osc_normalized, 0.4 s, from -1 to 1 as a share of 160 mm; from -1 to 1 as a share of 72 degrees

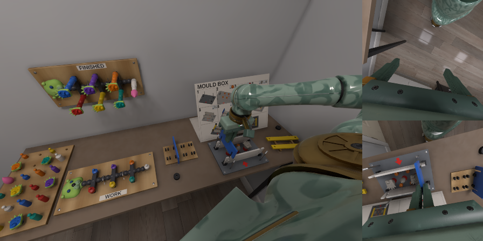R 294 -412 137, 0 1 -100, 34 94 1, 5. L 252 436 130, 2 -2 -100, -99 13 -2, 110. Base. Head -36 44. Camera 131 -48 581, 58 -42 -70, -59 -81 0

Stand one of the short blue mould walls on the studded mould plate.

[0.002, 0.000, -0.176, -0.010, -0.001, -0.007, 1.00, 0.000, 0.000, 0.000, 0.000, 0.000, 0.000, -1.00, 0.000, 0.000, 0.000, 0.000, 0.000]
